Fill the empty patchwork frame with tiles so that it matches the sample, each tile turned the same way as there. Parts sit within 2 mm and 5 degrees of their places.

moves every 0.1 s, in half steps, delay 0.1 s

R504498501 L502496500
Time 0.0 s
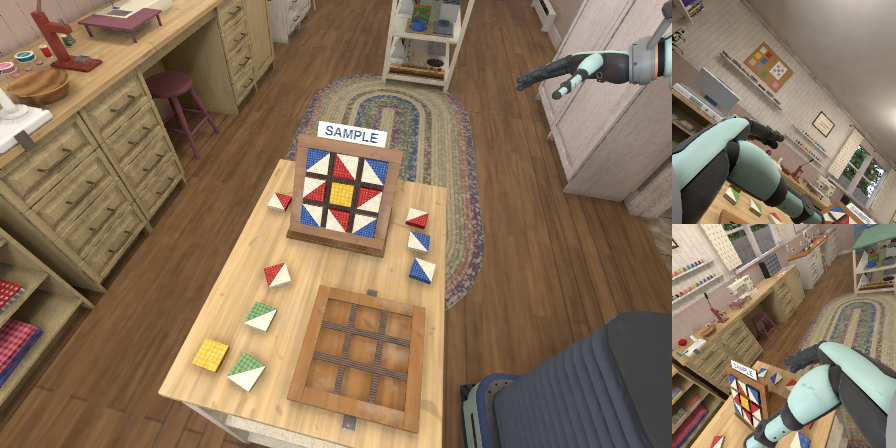C550 R584570384413545478492530595081t513490603i518589604m503590605e673569418 L546616255488486598594529515081t513510603i518411604m503411605e630636171

B504501497
R502496499 B513504490
B526508481
L493504496 B538511472
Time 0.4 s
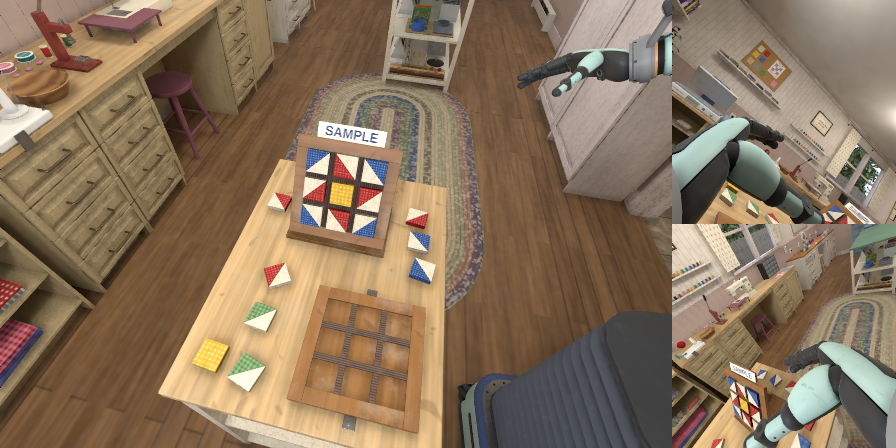C550 R584570385413544480493530595081t513490603i518589604m503590605e672569418 L543615258490486599595529513081t513510603i518411604m503411605e626636172

B547513465
B554514460
B558515458
R503498503 B557515458
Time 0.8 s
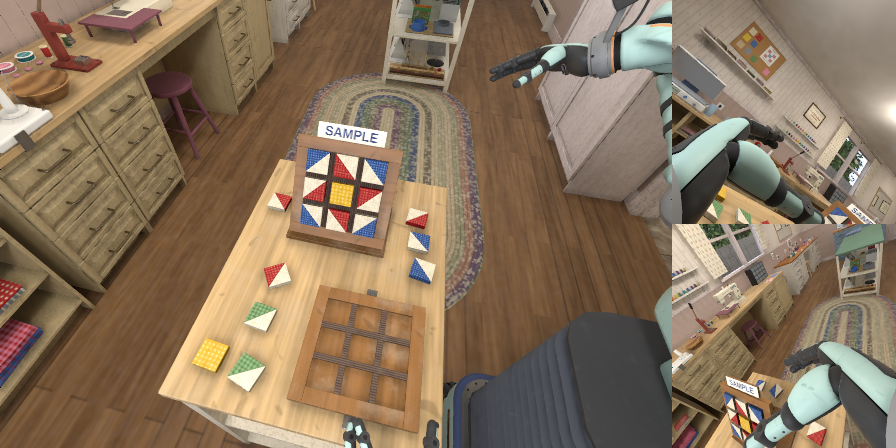C550 R571570392411545490504529595081t513490603i518589604m503590605e665569415 L516616270501486599596529503081t513510603i518411604m503411605e594636175

B554514460
B548513464
B539511471
B528508479
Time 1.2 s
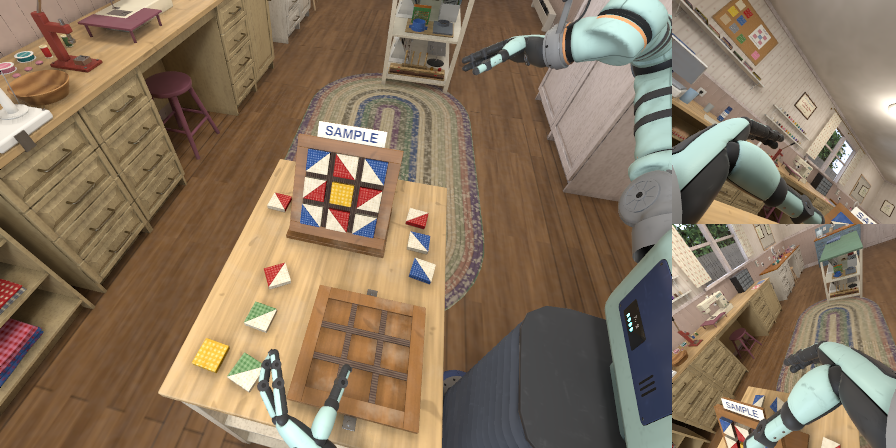C550 R560570402411545501516529594081t513490603i518589604m503590605e657569414 L492616287513486598595529491081t513510603i518411604m503411605e556636184

B515504489
hold
hold
hold
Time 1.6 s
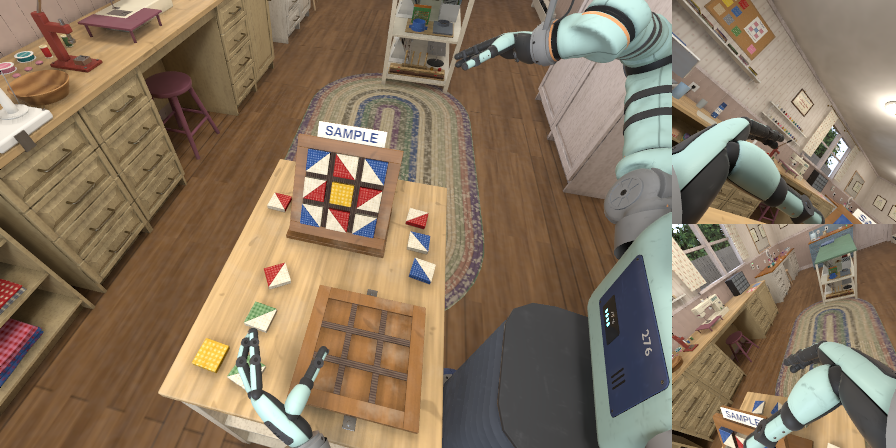C550 R558570405411545503518529594081t513490603i518589604m503590605e654570414 L487616292516486598595529488081t513510603i518411604m503411605e544636188

hold
hold
hold
hold
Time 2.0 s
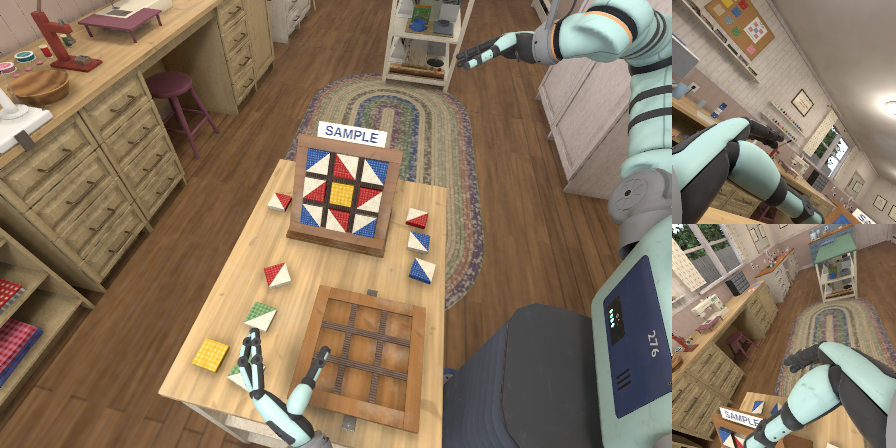C550 R558570405411545503518530594081t513490603i518589604m503590605e654569413 L486616292516486598595529489081t513510603i518411604m503411605e544636188

hold
L504496499
hold
Rm500499500
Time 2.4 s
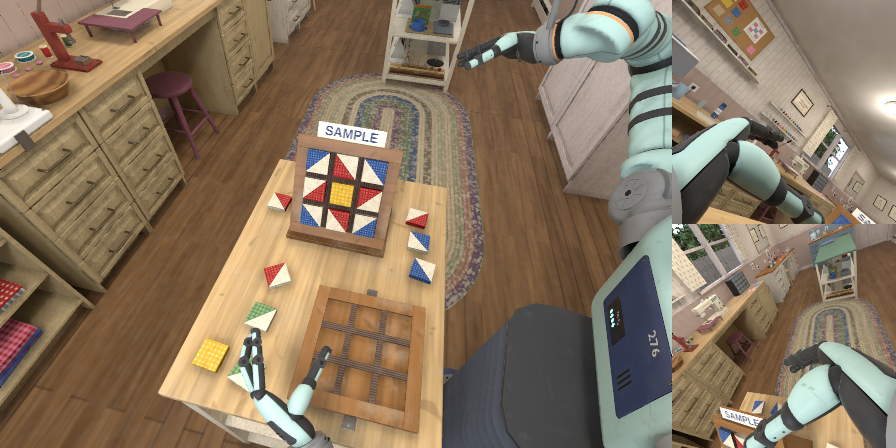C550 R559570405411545503518529594081t513490603i518589604m503590605e654569414 L487616292516486598595529489081t513510603i518411604m503411605e544636188

Ri498500500m500487500
Ri497500500m500460488
Ri496500500m501454471
Ri497500500m502465461
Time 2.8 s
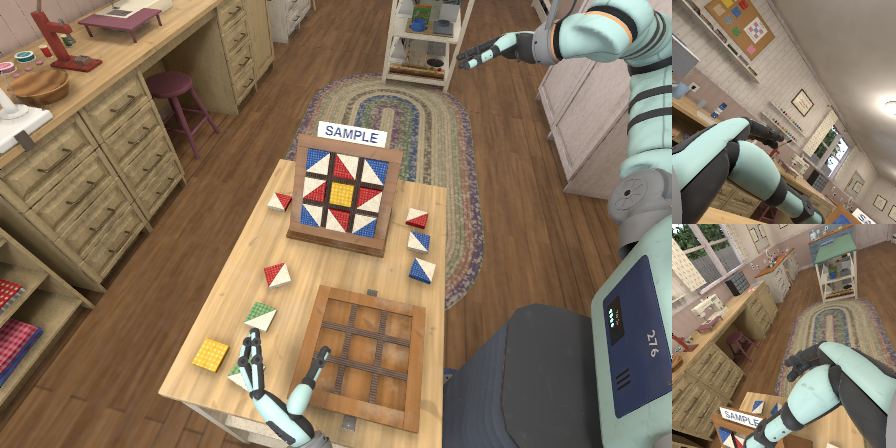C550 R558570405411545503518529594073t513490603i516589604m503561600e654569413 L487616292516486598595529489081t513510603i518411604m503411605e544636188

Rm502485469
Ri499500500
hold
hold
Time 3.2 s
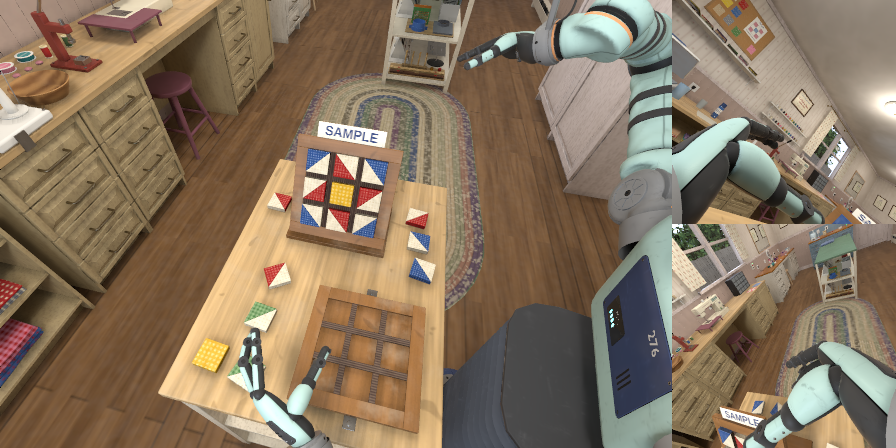C550 R559570405411545503518529594061t513490603i513589604m505537563e654569414 L487616292516486598595529489081t513510603i518411604m503411605e544636188

R502498499
R501502496496498501500
R498508493490496500500
R494514490482494500500
R489520485473490500500
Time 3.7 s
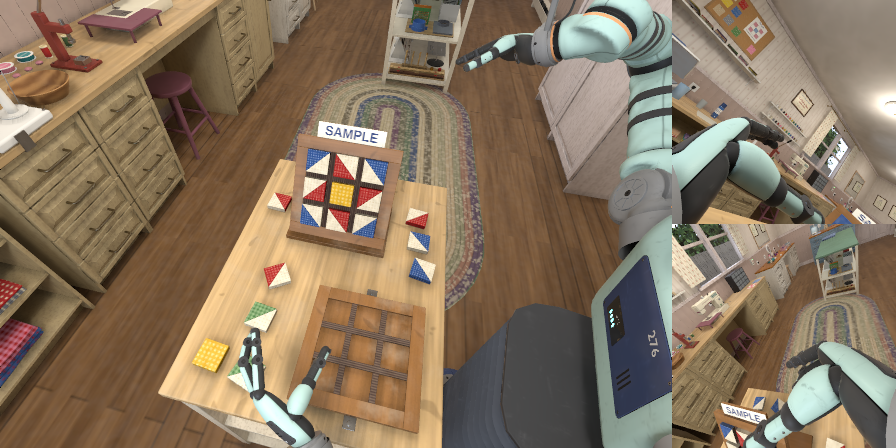C550 R558571404411545500517533593061t513490603i513589604m505537563e654569414 L487616292516486598595529489081t513510603i518411604m503411605e544636188

R487524478467488502500
R484526471458486504500
R482526465448486504500
R482522456437486505500
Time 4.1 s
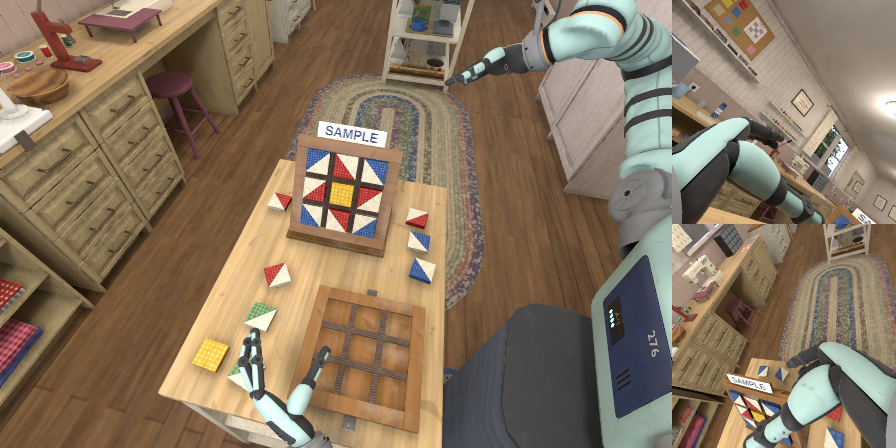C550 R554577399411542481509556582061t513490603i513589604m505537563e653573415 L487616292516486598595529489081t513510603i518411604m503411605e544636188

R480514450428486507500
R480504448419488509500
R480488450409492510500e490540514
R478472457399494510500e493538513
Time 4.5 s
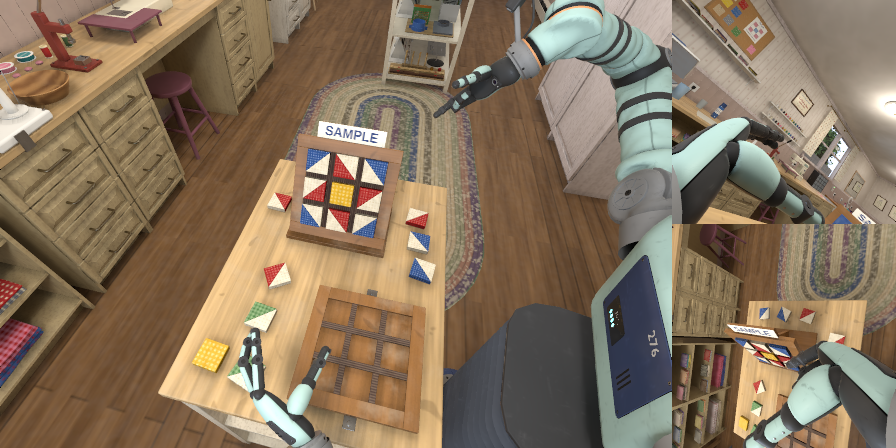C550 R549580387412519456499591542061t513489603i513589604m505537563e652578418 L487616292516486598595529489081t513510603i518411604m503411605e544636188

R476456471388500509500e489540512 L502496499
R474444489381506508500e489544512
R471440516375510504500e485548511
R466440545370516499500e483550510
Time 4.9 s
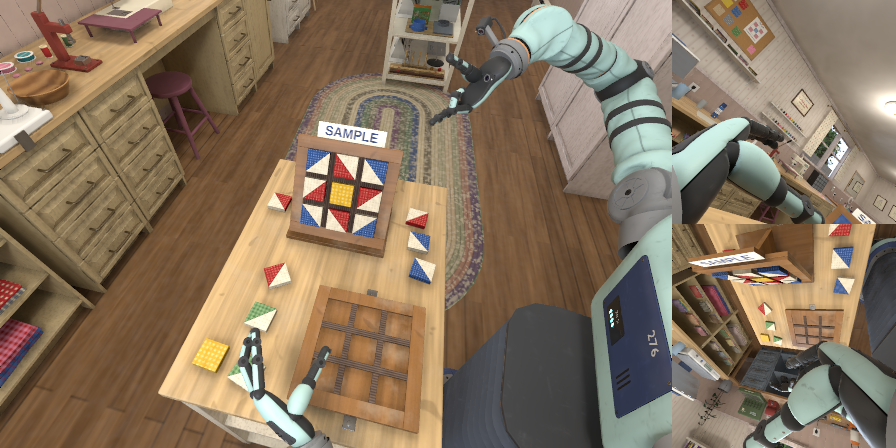C550 R543570381412475460492592461061t513489603i513589604m505537563e650586420 L487616292516486598595529489081t513510603i518411604m503411605e544636188

R461452575366520494500e481550510
R459474599365522487500e486548507
R457506617365524481500e480554505
R455538625362526476500e481552503
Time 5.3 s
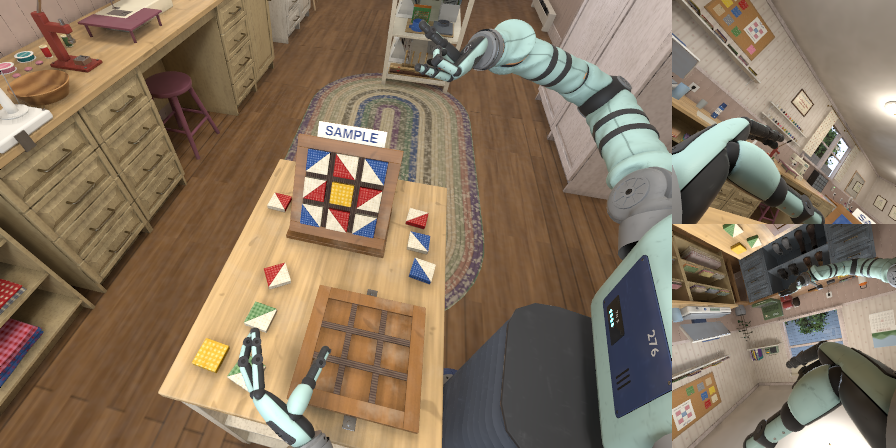C550 R534560398408463510483516403061t513489603i513589604m505537563e647596422 L487616292516486598595529489081t513510603i518411604m503411605e544636188

R457572623365528471500
R462606610371526464500
R468632587374524461500e478546499
R476648562381524458500e478548497
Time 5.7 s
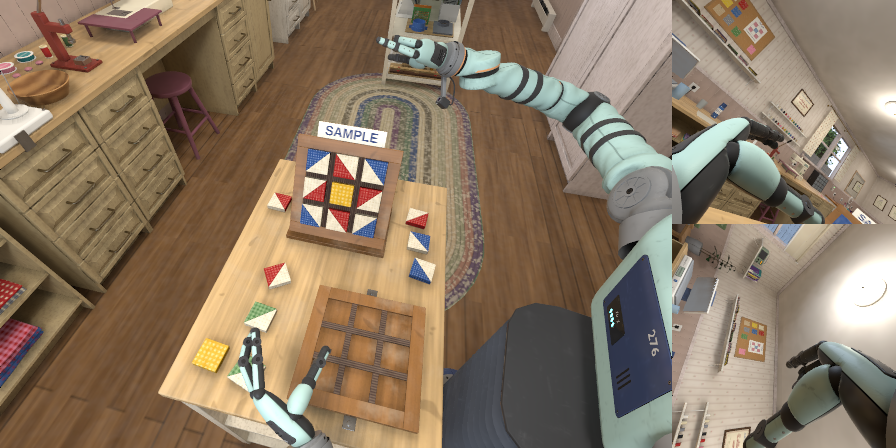C550 R524578427411516542459433438061t513489603i513589604m505537563e643605422 L487616292516486598595529489081t513510603i518411604m503411605e544636188

R487654536389520456500e481542495
R501646515398518456500e483534496
R513630499409514459500e489528495
R519610490418512463500e493524496
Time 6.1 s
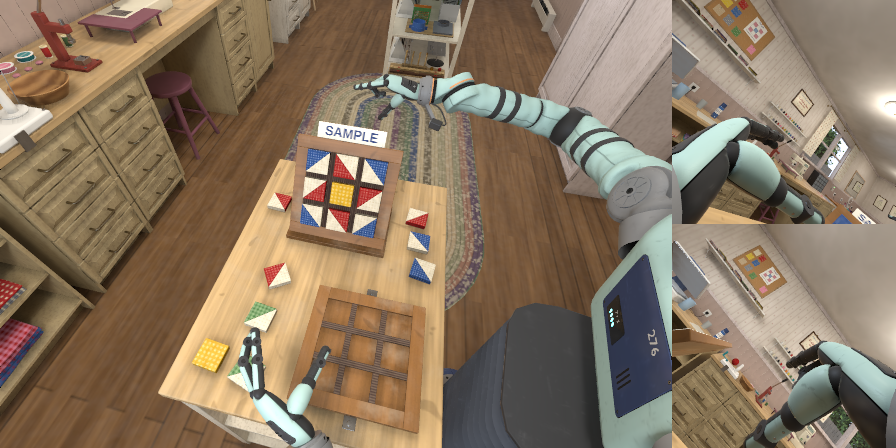C550 R521613435430570515431429513061t513489603i513589604m505537563e640614421 L487616292516486598595529489081t513510603i518411604m503411605e544636188

R523592483428510468500e493520496
R524578477435506472500e495518497
R523560475444504476500e495514497
R521548472452504478500e495512497
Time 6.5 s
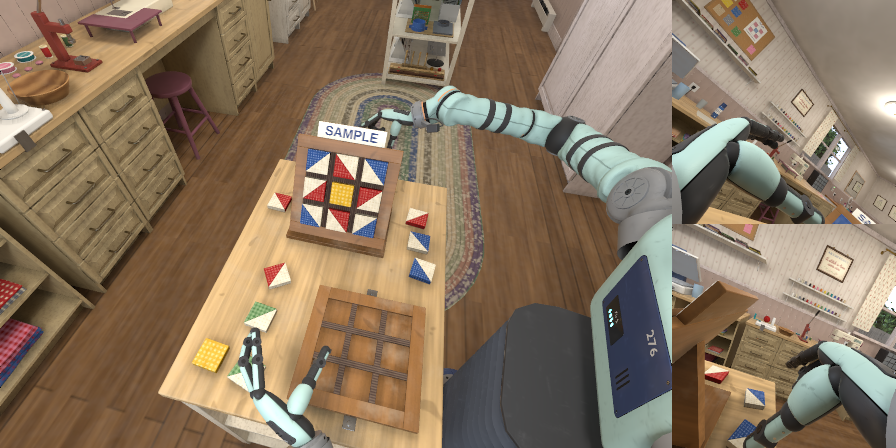C550 R526636431450582473420467550061t513489603i513589604m505537563e639619420 L487616292516486598595529489081t513510603i518411604m503411605e544636188

R518536476461502482500e495510497
R515524479470500486500e495510497
R510514484480500491500
R506506491489500495500
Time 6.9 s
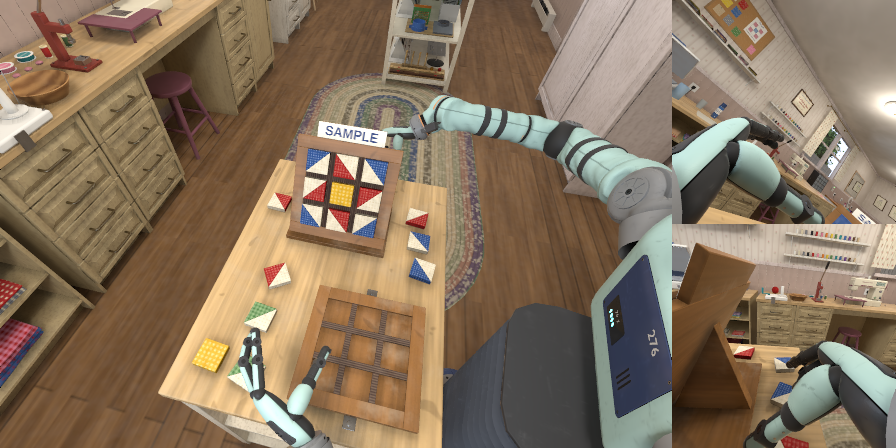C550 R530645425460576449418495557061t513489603i513589604m505537563e639621419 L487616292516486598595529489081t513510603i518411604m503411605e544636188

hold
hold
R500496498500500500500
hold
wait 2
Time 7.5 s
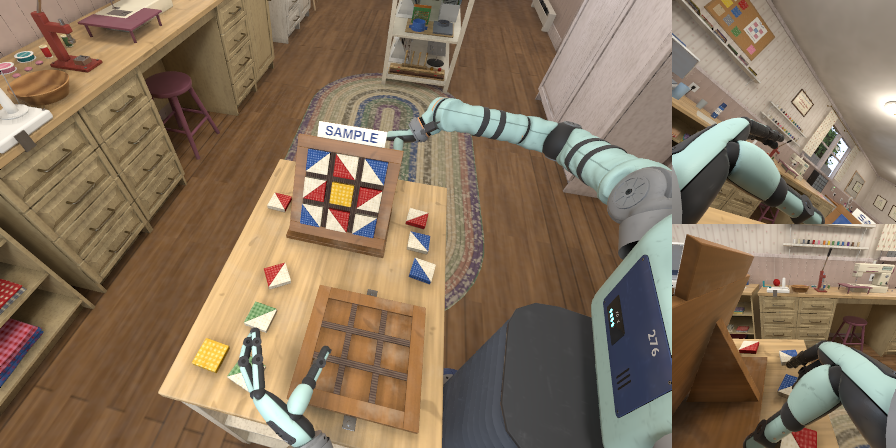C550 R531647424462574445418500557061t513489603i513589604m505537563e639622419 L487616292516486598595529489081t513510603i518411604m503411605e544636188

R502496499
R505494497
hold
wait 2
R488506505t500502501i500498501
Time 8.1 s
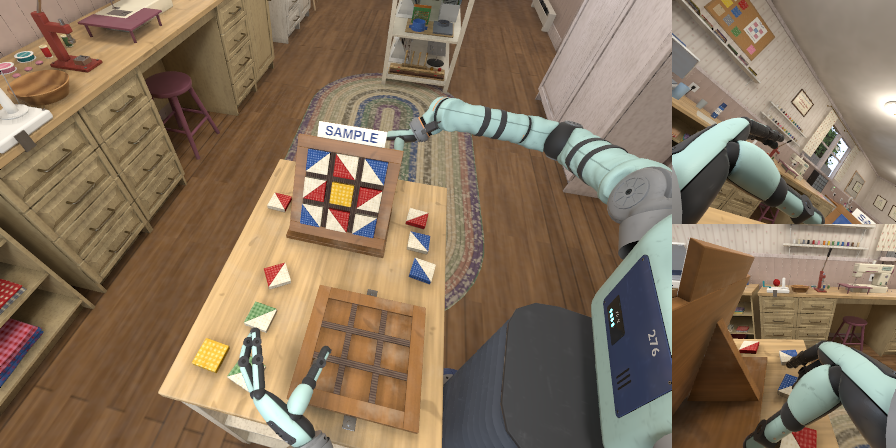C550 R531646423462574445418500557061t513489603i513589604m505537563e640621419 L487616292516486598595529489081t513510603i518411604m503411605e544636188

R476520515t500509503i500491503m500500499
R465534524t500501500i500499500
R458540529t500515503i500485503m500500498
R454544530t500501500i500499500m500499500
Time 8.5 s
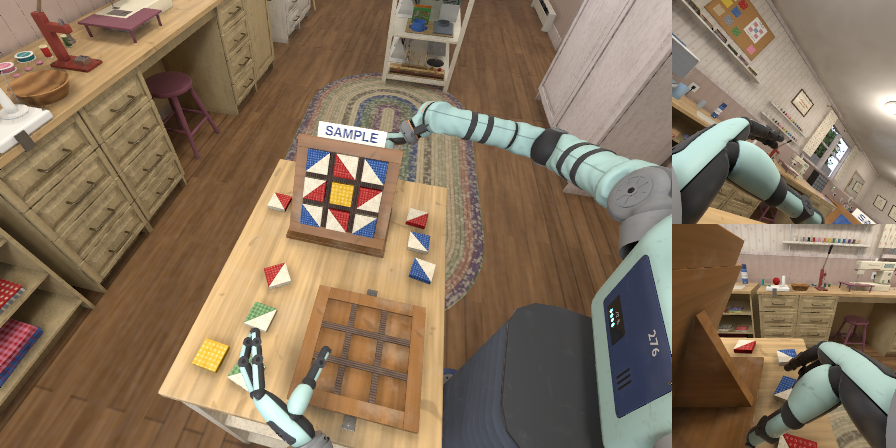C550 R525652428462574445418500557053t513494605i513584605m505537562e633625418 L487616292516486598595529489081t513510603i518411604m503411605e544636188

R451546531t500509501i500492501
R453546532t500496499i500504499m500500501
R455544530t500501500i500499500
R463536524t500516500i500484500m500500498
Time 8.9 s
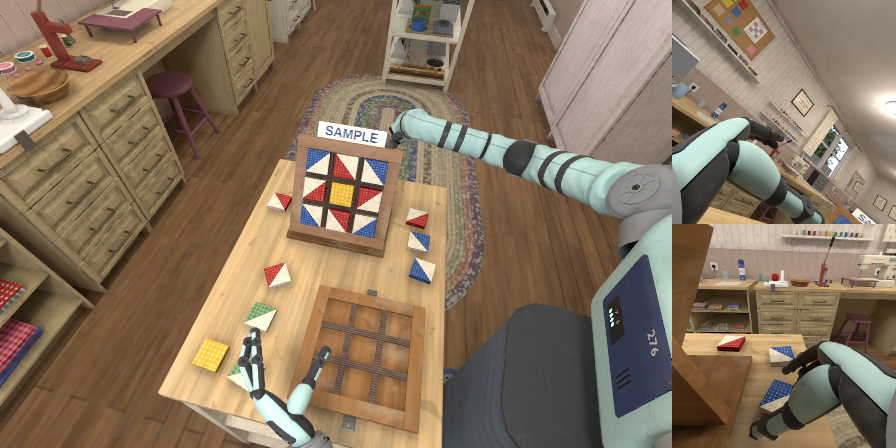C550 R514663435462574444418501557045t513500606i513579606m505536562e618631414 L487616292516486598595529489081t513510603i518411604m503411605e544636188

R473524516t500500499i500500499m500500501
R488510507t500512500i500489500m500500499
Rt500491499i500510499m500500501
Rt500493499i500507499
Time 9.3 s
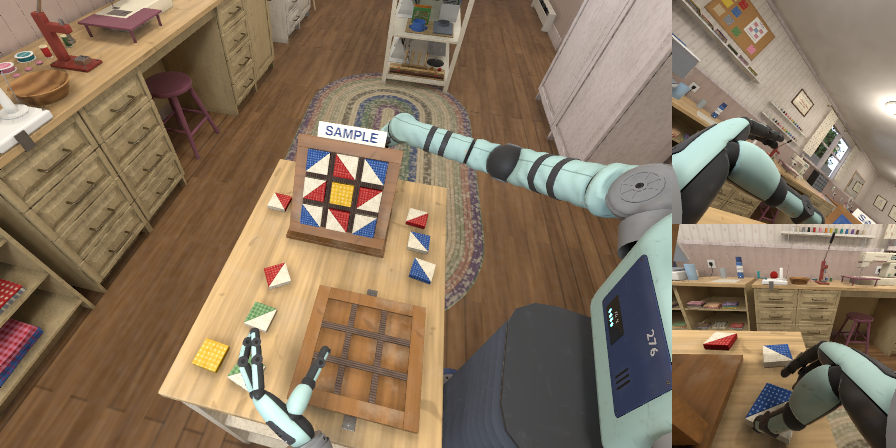C550 R509668438462574445418500557032t513508606i513570607m505537562e607632410 L487616292516486598595529489081t513510603i518411604m503411605e544636188

hold
R502498500
R502510500
R502520499500502500500
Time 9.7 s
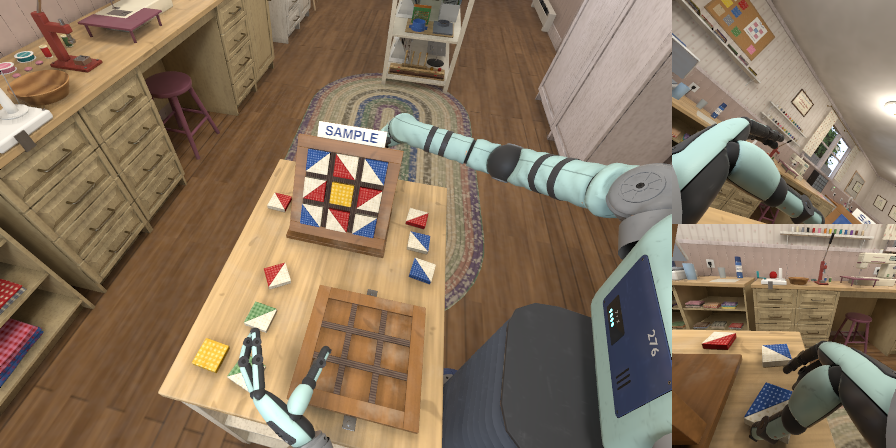C550 R509669438462574445418500557045t513500605i513579605m505536562e607632410 L487616292516486598595529489081t513510603i518411604m503411605e544636188

R502522499
R502520499t500502500i500498500
R502512499t500508500i500492500
R502504499t500512500i500489500
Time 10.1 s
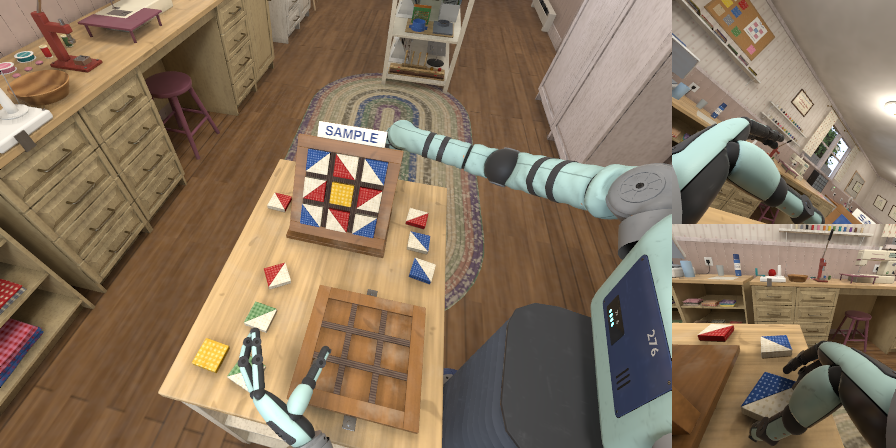C550 R509674438461574445418500558044t513500605i513578605m505536562e606634408 L487616292516486598595529489081t513510603i518411604m503411605e544636188

R502500499t500511500i500489500
Rt500510500i500496500
Rt500502500i500497500
Rt501507500i501491500m500500498
Rt500511499i501485498m500500497
hold
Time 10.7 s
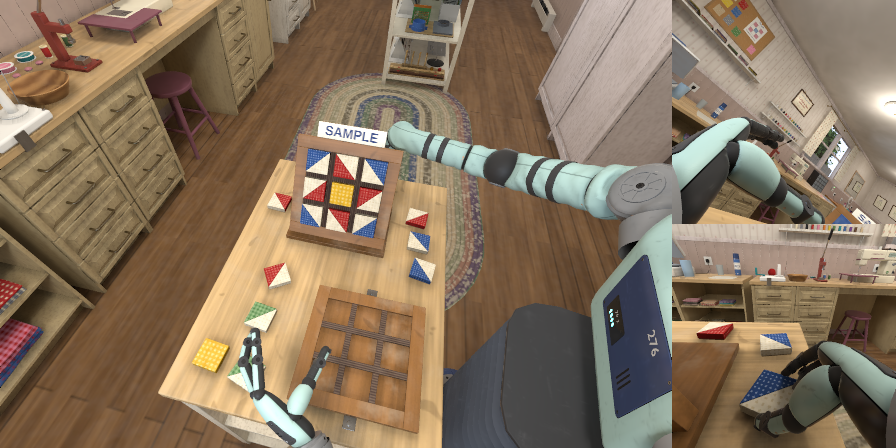C550 R509675439461574445419500558033t513508605i513570606m505537560e605634408 L487616292516486598595529489081t513510603i518411604m503411605e544636188

Rt500514498i501485498m500500497
Rt500515499i501487499
R503494497m500500497
R503476497
R504454499
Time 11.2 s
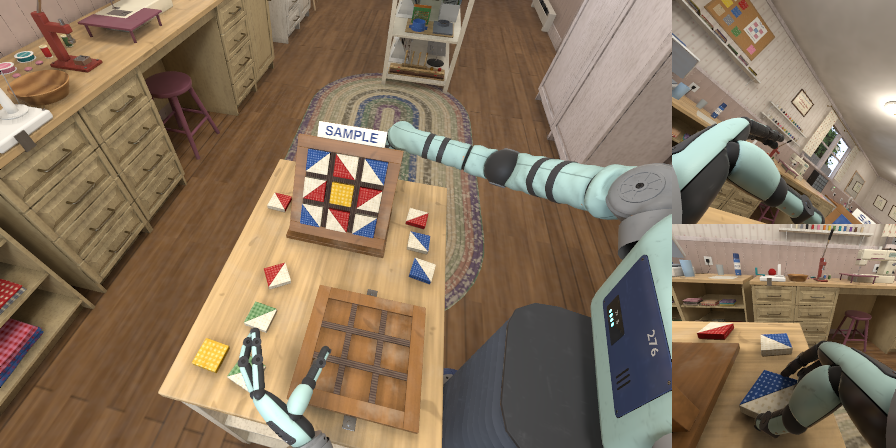C550 R509674438461574445418500558032t513508605i513569605m506537557e605634408 L487616292516486598595529489081t513510603i518411604m503411605e544636188

R515432498500496500500t501513499m500500498
R531418493500490500500
R552420488500484500500
R572426485500478502500m500501498
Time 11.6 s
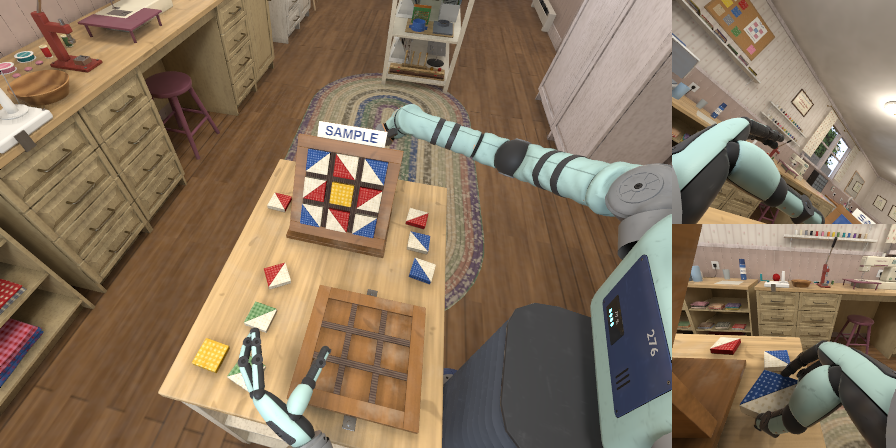C550 R513660437464575444416500554032t513508605i513569605m506537555e612630413 L487616292516486598595529489081t513510603i518411604m503411605e544636188

R582432483498474501500
R587434482498472500500
R587436482498470500500
R585436482498470500500
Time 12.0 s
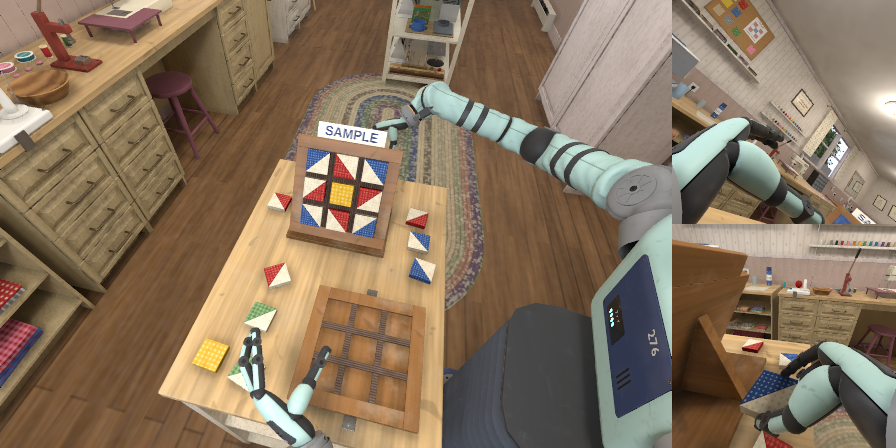C550 R532645433475575439407500538033t513508605i513569605m506538553e627625418 L487616292516486598595529489081t513510603i518411604m503411605e544636188

R585434480498470500500
R585436480498470500500
R585438474498470500500
R581440462498466500500
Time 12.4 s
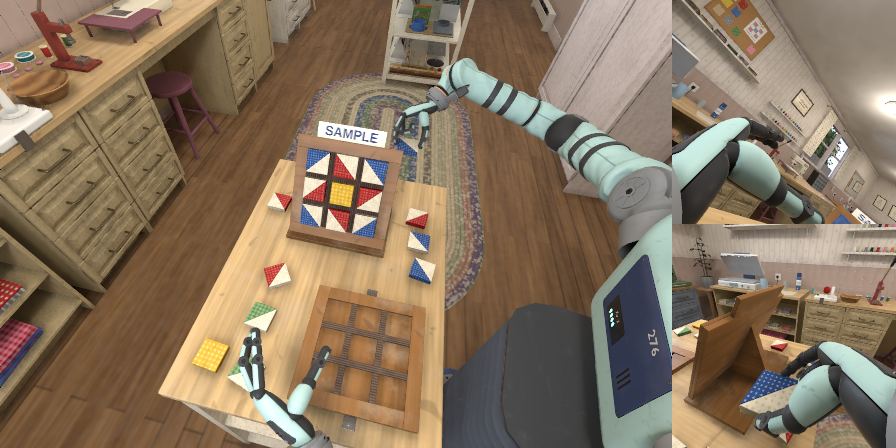C550 R550632429488575435401500517033t513508605i513569605m506538553e640617421 L487616292516486598595529489081t513510603i518411604m503411605e544636188

R573448446498462500500
R561458427498460500500
R539474409498460500500
R519488398498460500500
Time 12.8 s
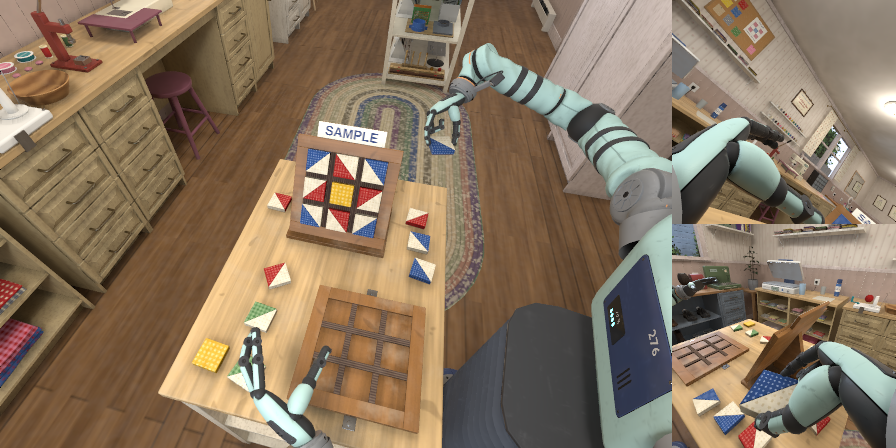C550 R565622415507575434401500490033t513508605i513569605m506538553e650610421 L487616292516486598595529489081t513510603i518411604m503411605e544636188

R501502395498464500500
R489512394498468500500
R483518395498472500500
R478520396498472500500
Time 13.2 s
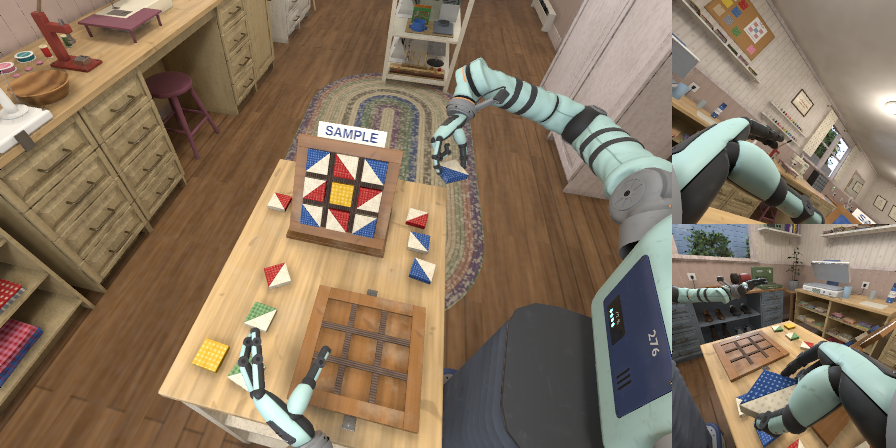C550 R565624392524575438407501464033t513508605i513569605m506538553e646612421 L487616292516486598595529489081t513510603i518411604m503411605e544636188

R478520396498472501500
R478518396500474502500
R477520393500474502500
R477520393498474501500e415546479
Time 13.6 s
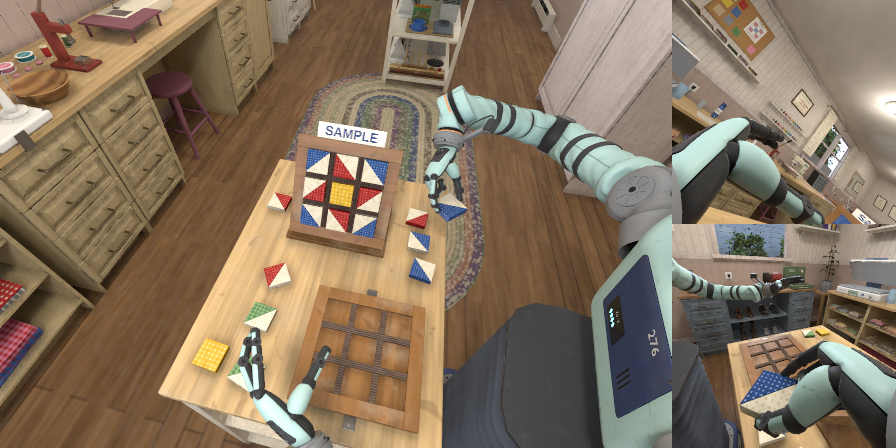C550 R560629370537575445416501445033t513508605i513569605m506538553e634618421 L487616292516486598595529489081t513510603i518411604m503411605e544636188

R476522395498474501500e410546472
R474524397500474502500e408540465
R472526398500474502500e406538456
R469530400500474502500e406536446
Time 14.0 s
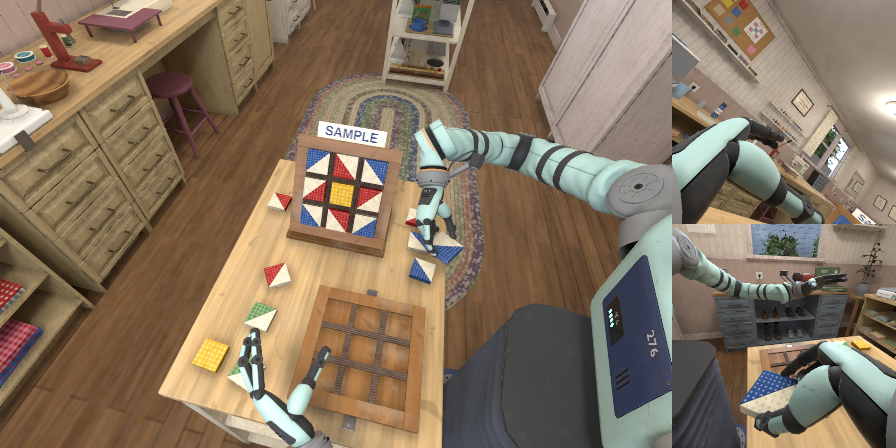C550 R555635347548574453429501429033t513508605i513569605m506538553e614627415 L487616292516486598595529489081t513510603i518411604m503411605e544636188

R469532402500474502500
R467532401500474502500
R464536403500474502500
R463540406500474502500
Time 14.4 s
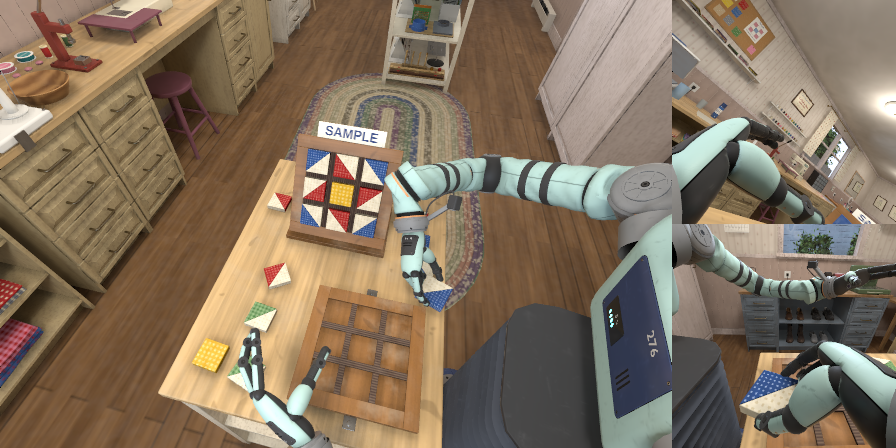C550 R547643326557574464446501416033t513508605i513569605m506538553e594634402 L487616292516486598595529489081t513510603i518411604m503411605e544636188

R461542408500474502500
R459544407500474502500e432512399
R461544410500474502500e438506392
R462544412499476504500e445496390
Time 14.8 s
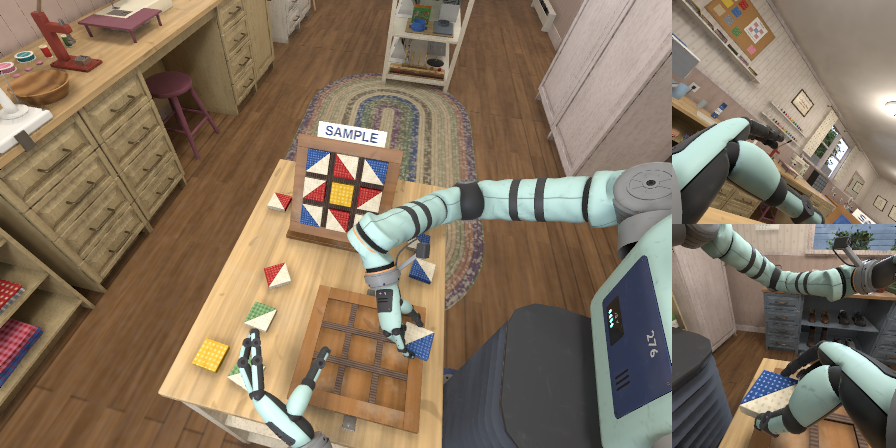C550 R538653306564573476465501406033t513508605i513569605m506538553e577636382 L487616292516486598595529489081t513510603i518411604m503411605e544636188

R467548426499480504500e458494395
R475552442501484502500
R488548466501490502500
R498540485
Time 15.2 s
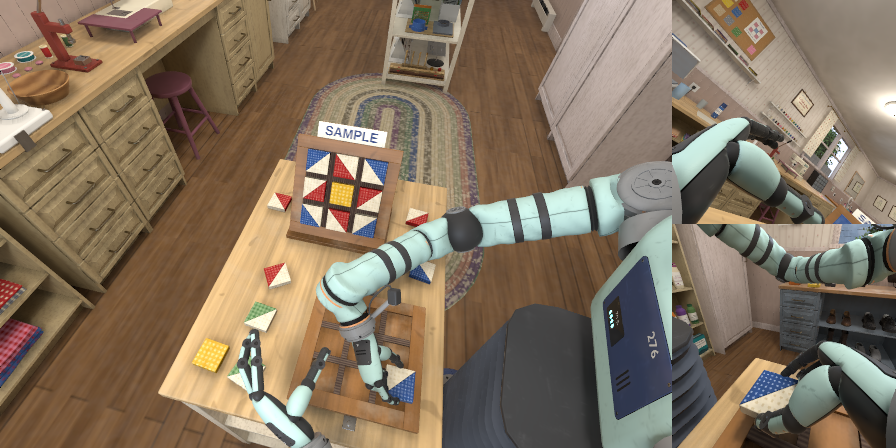C550 R531665292567573486479501402033t513508605i513569605m506538553e568635360 L487616291516486598595529489081t513510603i518411604m503411605e544636188

R501522496499500504500
hold
hold
hold
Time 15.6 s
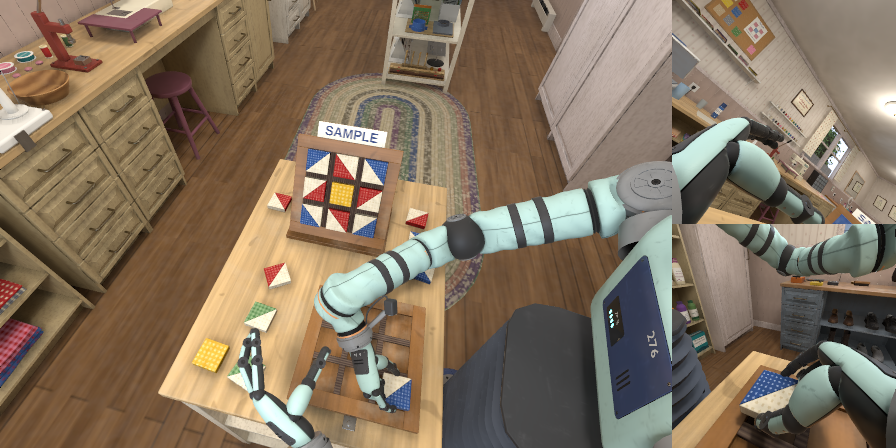C550 R530669291566574486480500402033t513508605i513569605m506538553e568636356 L487616292516486598595529489081t513510603i518411604m503411605e544636188

hold
R503498503
hold
R503496503
hold
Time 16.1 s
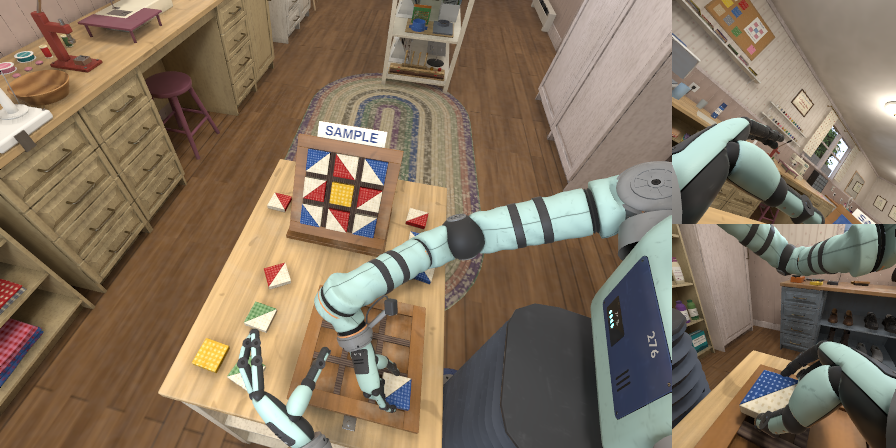C550 R530669291565574487480500402033t513508605i513569605m506538553e568636356 L487616291516486598595529489081t513510603i518411604m503411605e544636188

hold
R501498502
R500498506
hold
R501496502
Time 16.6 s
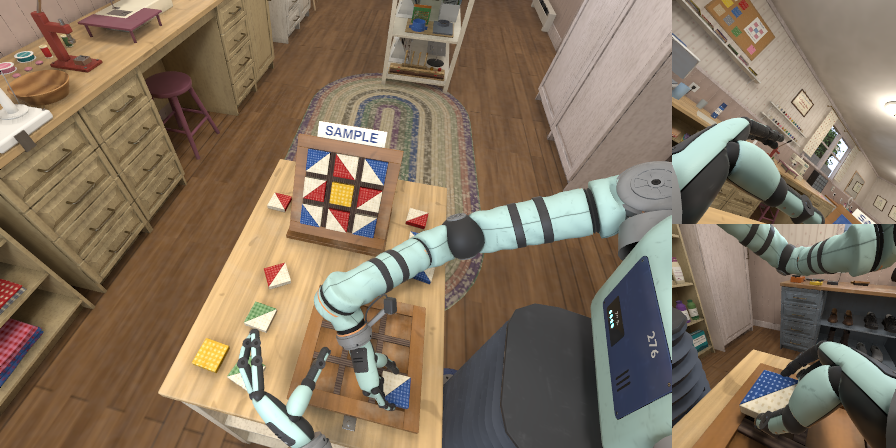C550 R530669292565574487480500402033t513508605i513569605m506538553e568636356 L487616291516486598595529489081t513510603i518411604m503411605e544636188

hold
hold
R502502500
R500508500
R502508500500502500500
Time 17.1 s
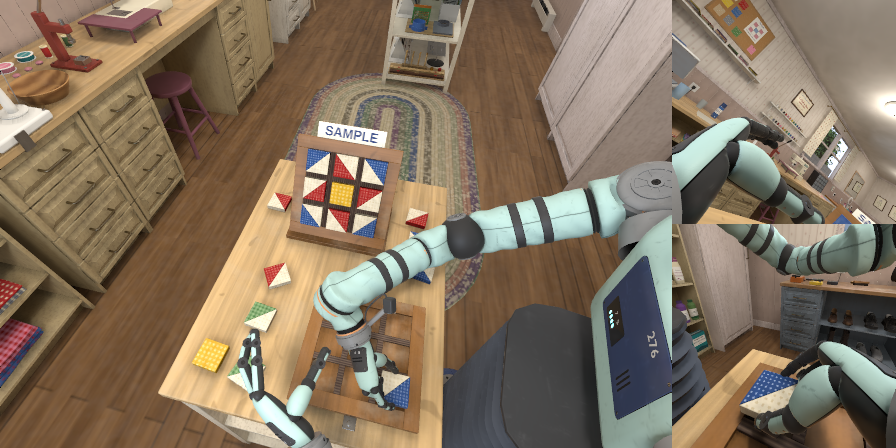C550 R530670292566574487480500402033t513508605i513569605m506538553e568636356 L487616291516486598595529489081t513510603i518411604m503411605e544636188

R502506500
R500502498
R499500498
R497500497
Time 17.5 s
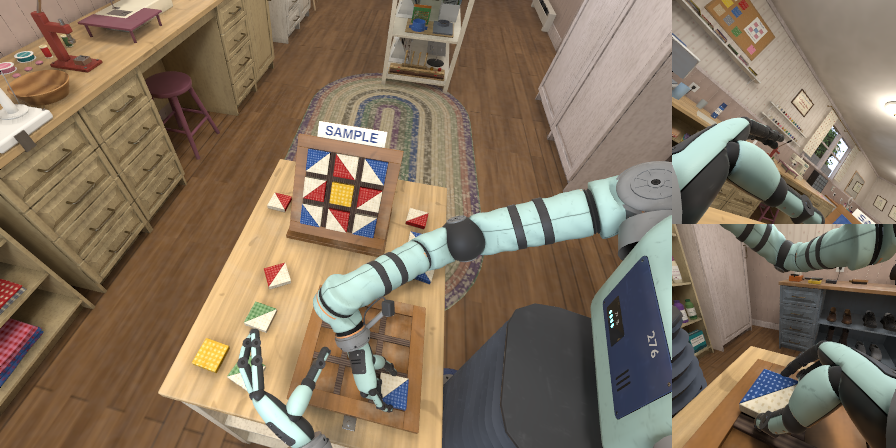C550 R529672291566574486479500402033t513508605i513569605m506538553e568637355 L487616292516486598595529489081t513510603i518411604m503411605e544636188

R497500497
R502498499
R506498501t499515499
hold
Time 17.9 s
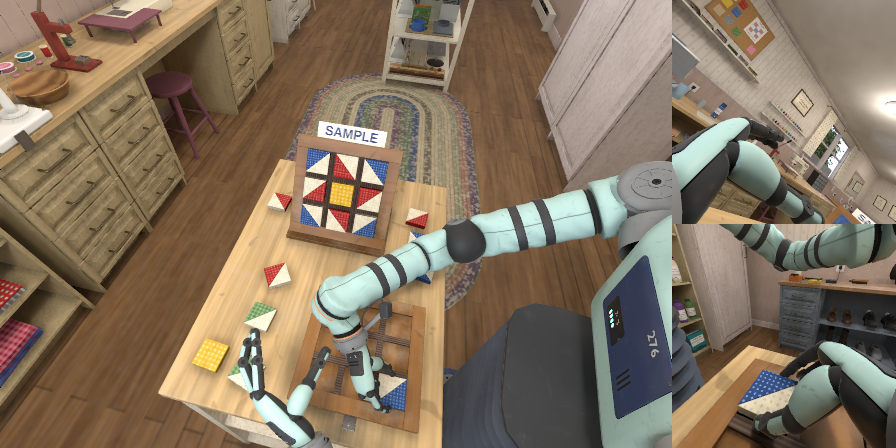C550 R529672291566574486479500402034t513506605i513568606m506538553e567636354 L487616292516486598595529489081t513510603i518411604m503411605e544636188

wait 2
R504496501t500508500i501494500
Rt501500500i500499500
R502496500t500499500i500501500
Rt500498500i500501500
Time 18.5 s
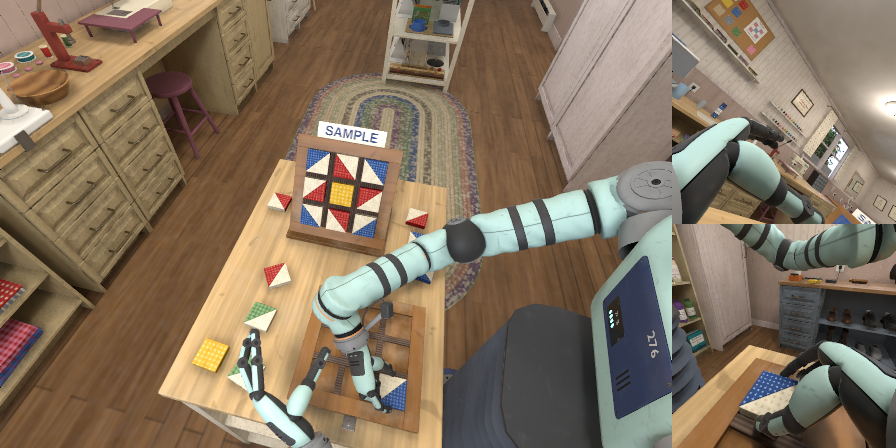C550 R529673291565574486479500402035t512506605i513569606m506538553e568636354 L487616291516486598595529489081t513510603i518411604m503411605e544636188

Rt500498500i500502500
R504496501t500498500i500503500
Rt500496500i500506500m500499503
Rt500497500m500499506
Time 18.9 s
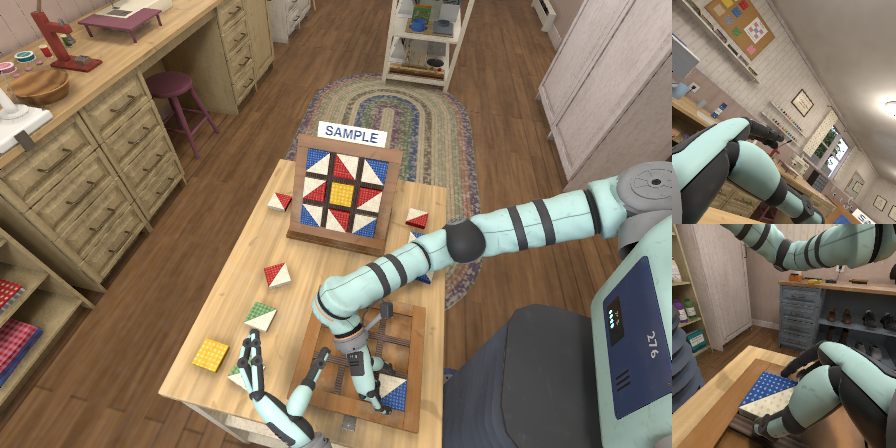C550 R529672291565574486479500402038t513504605i513571606m506538553e568636354 L487616291516486598595529489081t513510603i518411604m503411605e544636188

R504492501t500499500m500499506
R503476503t500501500m500500505
R506460508500502500500m500500504
R519450523500510500500
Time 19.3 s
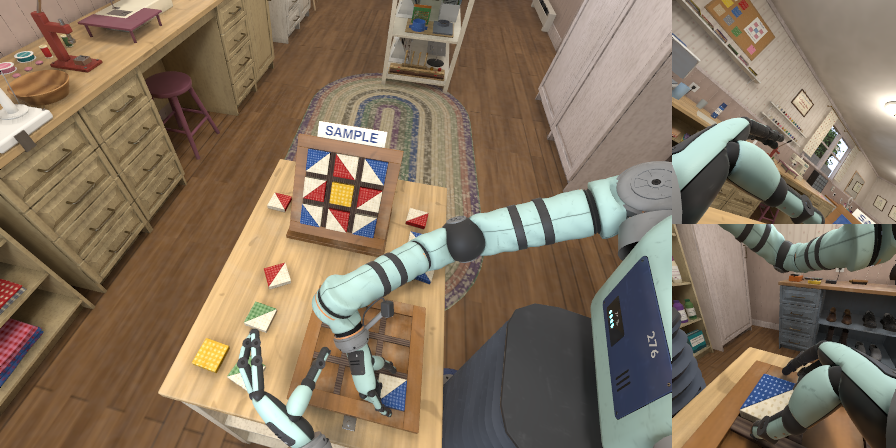C550 R529670291565574486479500402042t512501605i513576606m506536559e567636355 L487616291516486598595529489081t513510603i518411604m503411605e544636188

R534450546500520502500t500501500
R551468568500530502500t500505500i500496500m499500500
R562488583500538500500t500499500i500501500m500500501
R567496589500540500500
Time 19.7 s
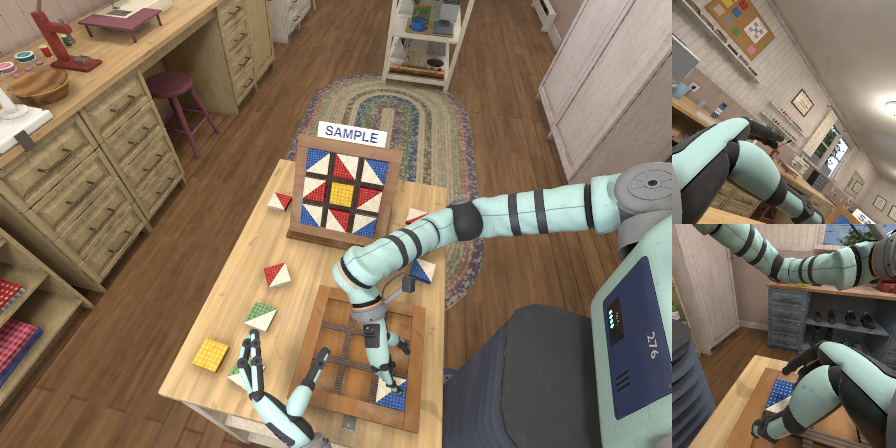C550 R535662300561576477465500406040t512503605i513575606m505536562e575640373 L487616291516486598595529489081t513510603i518411604m503411605e544636188

R564498590500540500500
R559498593500542498500e615522584
R553498595500542498500
R548500598500540500500
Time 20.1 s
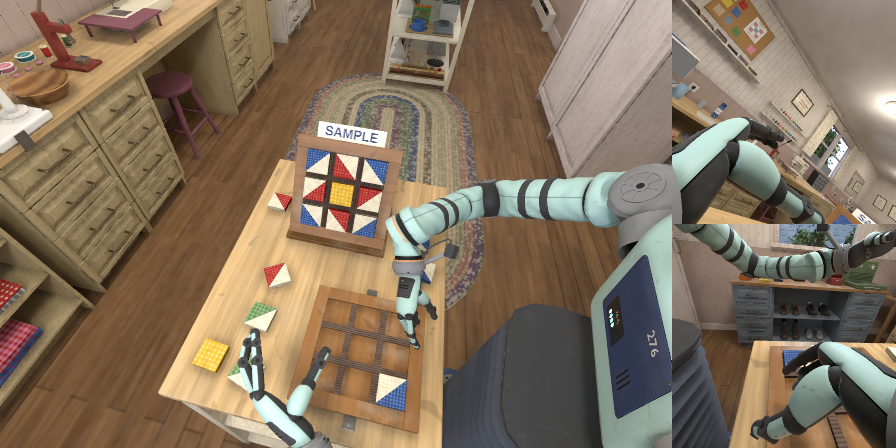C550 R549661319550577459437500423042t512502605i513577606m505536563e599647395 L487616292516486598595529489081t513510603i518411604m503411605e544636188

R543498601500540500500i500501500
R539498602500542500500e617484541
R534500603502542500500t500499500e615480528
R528500604502540499500e606474520
